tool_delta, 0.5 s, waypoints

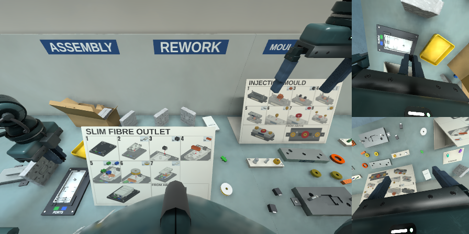R 299 156 273, 0 100 0, -100 0 0, 110. L -392 396 223, 0 100 0, -1 0 100, 10. Base. Head 0 43. Camera 524, 0 68 73, 100 0 0

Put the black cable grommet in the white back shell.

R500499500500500500500 L500500578499500500497 B500500500 E500498
